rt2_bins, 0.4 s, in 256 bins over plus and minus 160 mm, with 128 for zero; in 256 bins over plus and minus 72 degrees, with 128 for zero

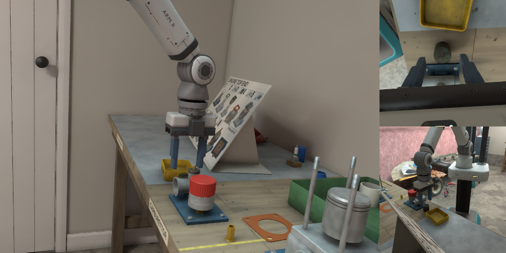R 645 -127 69, 0 0 -100, 93 -37 0, 56. Camera 123 -641 307, 70 69 -20, 71 -69 10

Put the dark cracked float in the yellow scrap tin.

0 127 128 120 128 128 128 125
